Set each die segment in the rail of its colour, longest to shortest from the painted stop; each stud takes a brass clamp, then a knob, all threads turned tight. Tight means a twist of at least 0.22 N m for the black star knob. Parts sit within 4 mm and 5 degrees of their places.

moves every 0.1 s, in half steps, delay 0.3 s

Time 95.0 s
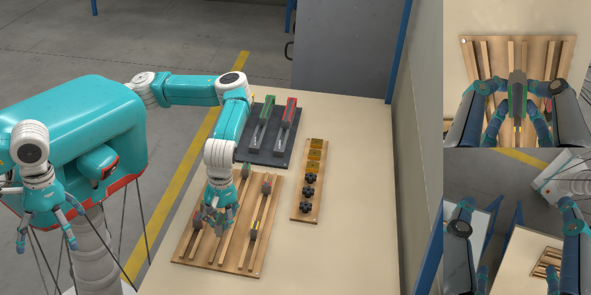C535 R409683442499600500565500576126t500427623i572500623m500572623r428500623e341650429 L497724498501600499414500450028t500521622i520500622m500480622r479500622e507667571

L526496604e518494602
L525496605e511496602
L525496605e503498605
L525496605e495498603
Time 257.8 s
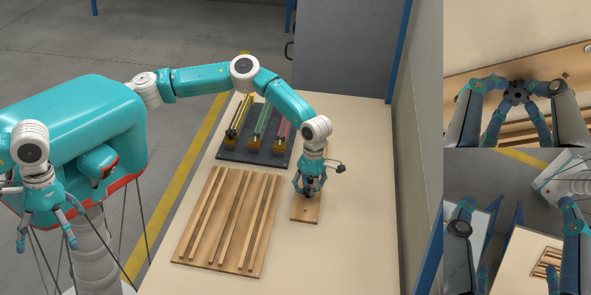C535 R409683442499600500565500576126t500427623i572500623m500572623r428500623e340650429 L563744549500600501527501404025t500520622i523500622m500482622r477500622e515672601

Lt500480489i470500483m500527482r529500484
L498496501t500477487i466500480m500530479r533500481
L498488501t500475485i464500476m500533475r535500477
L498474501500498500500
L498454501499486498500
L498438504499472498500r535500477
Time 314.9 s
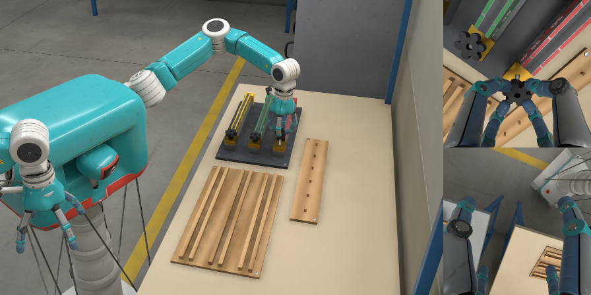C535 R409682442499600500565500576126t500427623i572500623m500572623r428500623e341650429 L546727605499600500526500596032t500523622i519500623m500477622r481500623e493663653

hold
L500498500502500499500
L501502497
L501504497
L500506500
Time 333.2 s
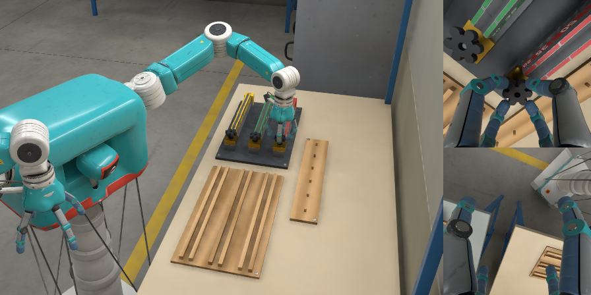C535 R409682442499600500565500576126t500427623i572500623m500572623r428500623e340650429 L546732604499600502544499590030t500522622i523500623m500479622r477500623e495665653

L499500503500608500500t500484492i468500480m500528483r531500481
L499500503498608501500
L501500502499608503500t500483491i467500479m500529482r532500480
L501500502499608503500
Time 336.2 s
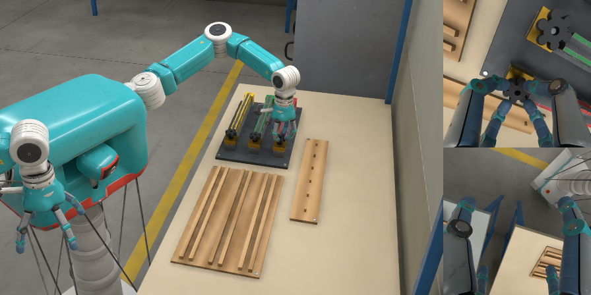C535 R409682442499600500565500576126t500427623i572500623m500572623r428500623e340650429 L546732605499600502415498552027t500520621i522500622m500480622r479500623e495666653

L498494501500462500500t500507501i505500500m500493501r492500500
L498494501502432499500m500494501r494500500
L500496500502406499500t500504502i503500501
L500498500501394497500
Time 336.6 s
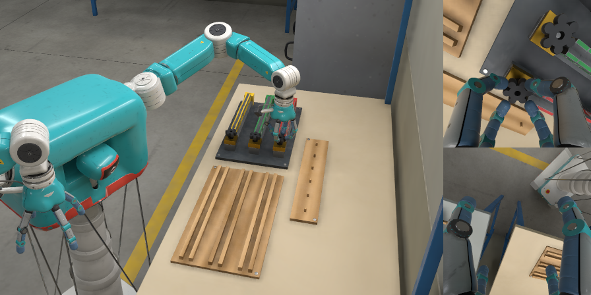C535 R409682442499600500565500576126t500427623i572500623m500572623r428500623e341650429 L546731605499600502408498540035t500524621i526500622m500476622r474500623e495666653

L498498501501392497500t500502501m500498501
L498498501502392499500t500501500
L498498501500392500500m500499500
L498498501501392497500
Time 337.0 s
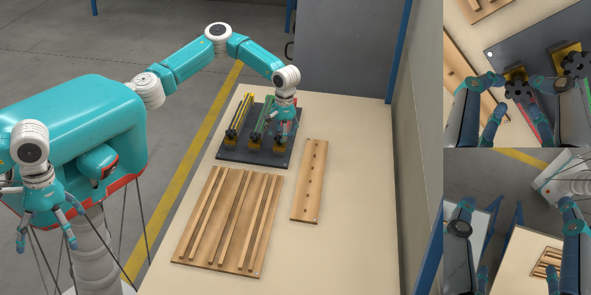C535 R409682442499600500565500576126t500427623i572500623m500572623r428500623e341650429 L546731604499600502404500471045t500529623i530500623m500471623r470500623e495666653

L498496501501392497500
L498496501501392497500
L500498500502392499500e501494497
L500498500502392499500
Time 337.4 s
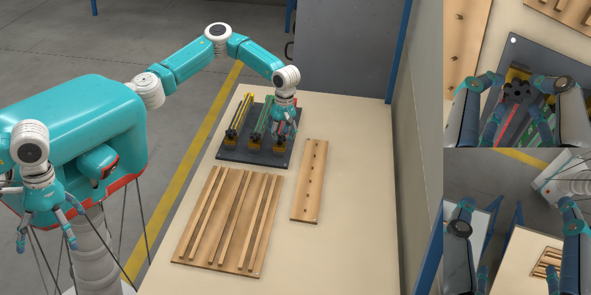C535 R409682442499600500565500576126t500427623i572500623m500572623r428500623e340650429 L546731605499600502456502410047t500530623i530500623m500470623r469500623e495666653

L500496500501392497500
L499500503501390497500
L498498501499392498500
L498496501500392500500
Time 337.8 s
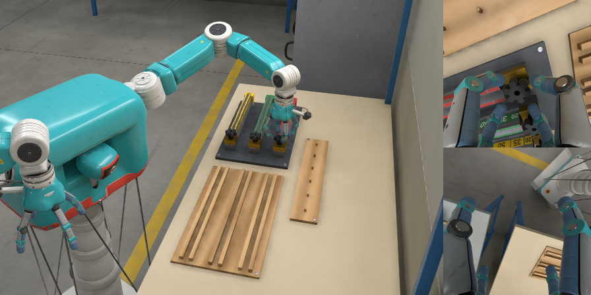C535 R409682442499600500565500576126t500427623i572500623m500572623r428500623e340650429 L546731604499600502536502407047t500530623i530500623m500470623r469500623e495665653

L498498501502392499500
L500498500502392499500
L500496500502392499500
L498498501502392499500
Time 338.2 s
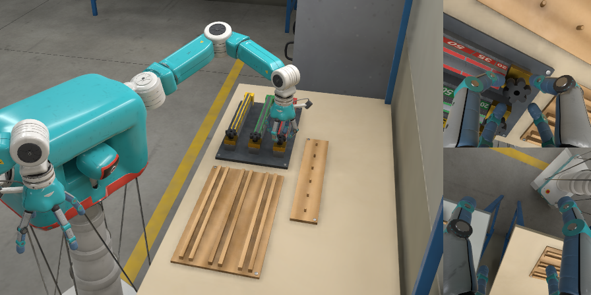C535 R409683442499600500565500576126t500427623i572500623m500572623r428500623e340650429 L546731605499600502593502464047t500530623i530500623m500470623r469500623e495666653

L498498501502392499500
L498498501501390497500
L500498500501390497500
L498498501502392499500e500494496
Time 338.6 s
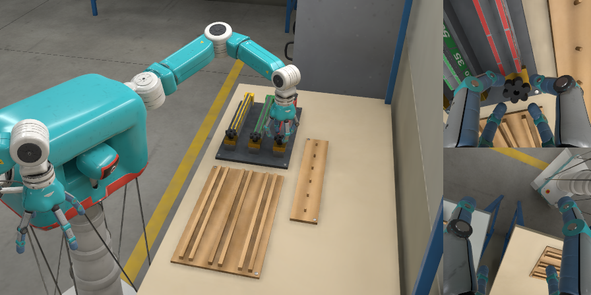C535 R409682442499600500565500576126t500427623i572500623m500572623r428500623e340650429 L546731605499600502590500544047t500530623i530500623m500470623r469500623e495666653

L498498501502392499500
L500494500501392497500
L499498503500396500500
L498504501500422500500
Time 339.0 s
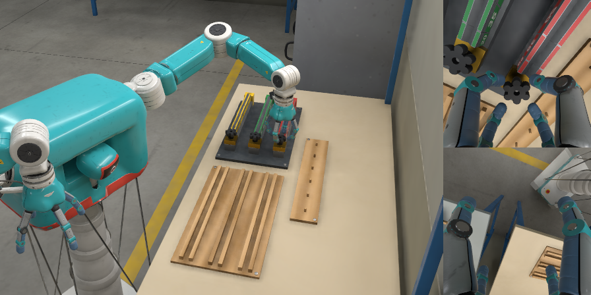C535 R409683442499600500565500576126t500427623i572500623m500572623r428500623e341650429 L546731605499600502529498596047t500530623i530500623m500470623r469500623e495665653

L499508498500452500500
L500504500500476500500
hold
hold
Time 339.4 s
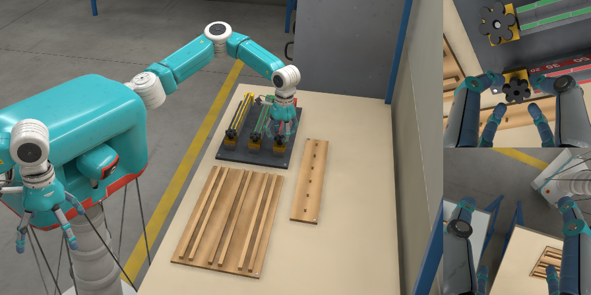C535 R409682442499600500565500576126t500427623i572500623m500572623r428500623e341650429 L546732605499600502463498593047t500530623i530500623m500470623r469500623e495665653

hold
L498498501500504500500t500495500i494500500m500505500r504500500
L498498501500508500500
L498498501499510498500t500495500
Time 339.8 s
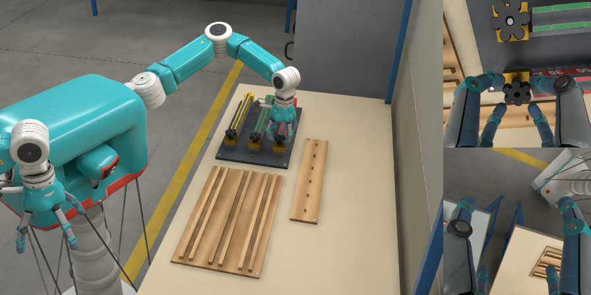C535 R409682442499600500565500576126t500427623i572500623m500572623r428500623e341650429 L546732605498600502457498590047t500530623i530500623m500470623r469500623e495666653

L498498501499514498500t500495500i494500499m500505500r504500500
L498498501500536500500t500501500i494500500m500505500r504500501
L498498501501564502500t500501500m500500499
L498498501501586502500i500500499m500500499r505500500
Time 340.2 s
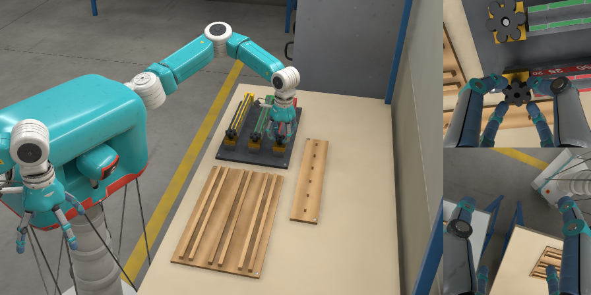C535 R409682442499600500565500576126t500427623i572500623m500572623r428500623e341650429 L546733605499600502464498593038t500525623i524500623m500474623r473500623e495666653

L498498501498600501500i501500500r506500500
L499498503498608501500t500498499i497500499m500501500r502500499
L499498503498608501500t500488496i482500493m500515494r516500493
L498498501498608501500t500481491i472500485m500526487r526500485
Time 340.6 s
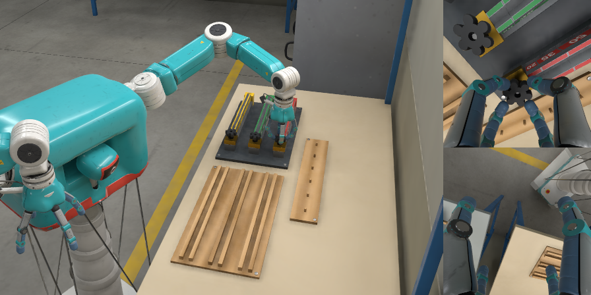C535 R409683442499600500565500576126t500427623i572500623m500572623r428500623e341650429 L546733604499600502524498597039t500527623i522500623m500474623r477500624e495666653

L500498500498608501500t500480490i470500482m500529485r529500483
L500500500500610500500t500480490m500528485
L500500500500608500500i471500481e501494497
L500500500498608501500t500478488i468500478m500531481r530500480
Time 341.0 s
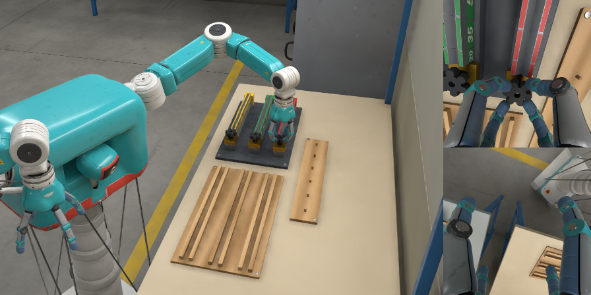C535 R409682442499600500565500576126t500427623i572500623m500572623r428500623e341650429 L546732605499600502588500548033t500523622i519500623m500477622r480500622e495666653

L500500500499608503500t500476486i465500474m500534478r533500477
L498500501499610503500t500475485i464500472m500535476r534500475
L498500501498610501500m500535476
L498500501498608501500i464500472
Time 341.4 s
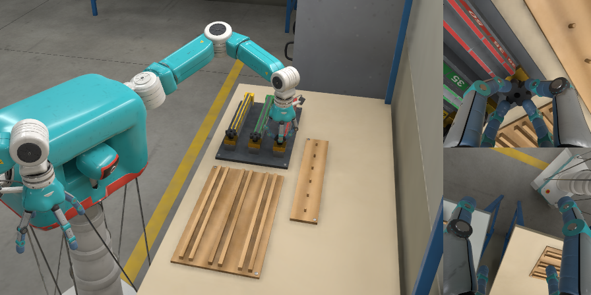C535 R409682442499600500565500576126t500427623i572500623m500572623r428500623e340650429 L546732605499600502595502468032t500523622i519500623m500477622r481500622e495665653

L498500501498608501500
L498500501499610503500t500480488r535500473
L498500501499608503500
L498500501499608503500
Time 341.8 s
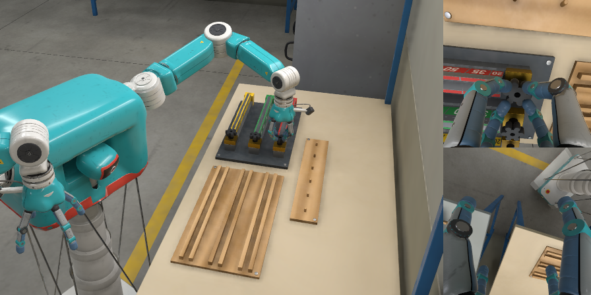C535 R409682442499600500565500576126t500427623i572500623m500572623r428500623e340650429 L546732605500600502540502409027t500519620i518500623m500478622r481500622e495666653

L498500501499608503500
L498500501501608502500
L498500501501610502500
L498500501499610503500
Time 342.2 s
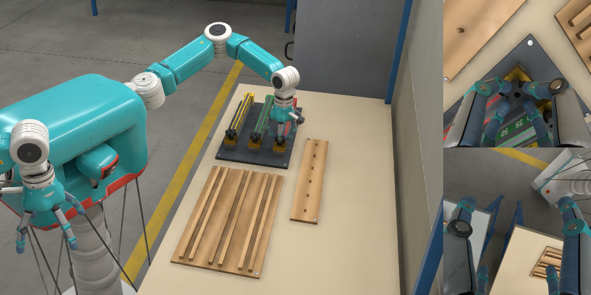C535 R409682442499600500565500576126t500427623i572500623m500572623r428500623e340650429 L546732605499600502461501408027t500519620i518500623m500478622r481500622e495666653

L498500501499608503500e499496498
L498500501499608503500
L498500501501608502500
L498500501501608502500
